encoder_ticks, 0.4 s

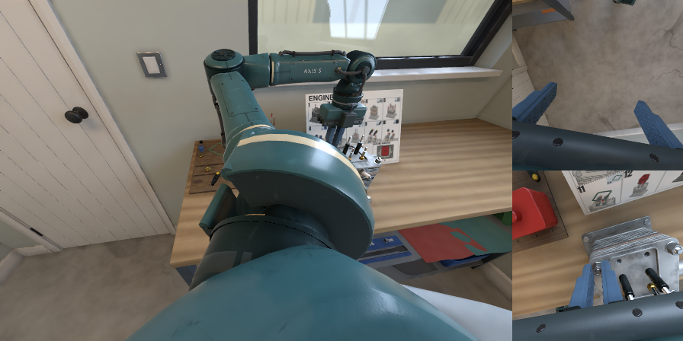R joints 114 53 64 109 -106 -91 86, -80 -583 177, 0 0 -100, -94 -33 0, 12. L joints 114 18 -99 80 -68 92 -119, 488 53 224, 0 0 -100, 0 100 0, 110. Torso joints 369. Base. Head -77 40. Camera 47 -83 456, 17 -75 -64, -98 -22 0
3349,2645,2774,3287,846,1013,3024,12,3342,2252,920,2962,1279,3099,695,110,369,0,0,2048,1167,2502

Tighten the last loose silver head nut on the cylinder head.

3294,2660,2794,3287,870,973,3525,27,3341,2252,920,2961,1279,3099,694,110,369,0,0,2048,1169,2502
